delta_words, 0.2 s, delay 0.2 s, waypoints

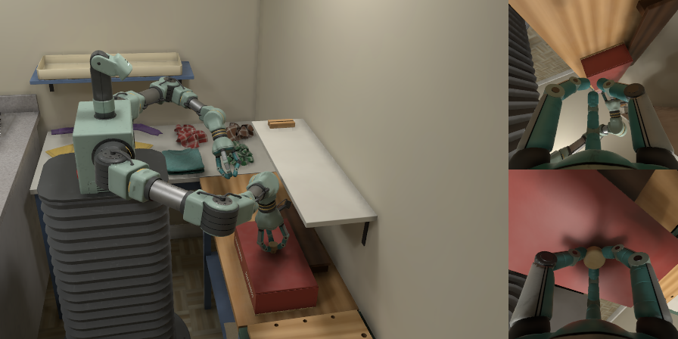R 106 1031 1345, 18 98 2, 22 -2 -98, 25, tips 0 -19 145, 18 12 146, -18 11 145. L -51 970 1704, 31 69 -65, 89 3 45, 14, tips 0 15 147, 13 -7 147, -13 -8 146. Base. Camera 1156, 2 49 87, 100 -4 0

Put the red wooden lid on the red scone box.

R up 1 tipaway 0 close 14t500525485i467480476m532480476 L right 1 away 1 open 1t500501500i500500500m499499500 B500501500
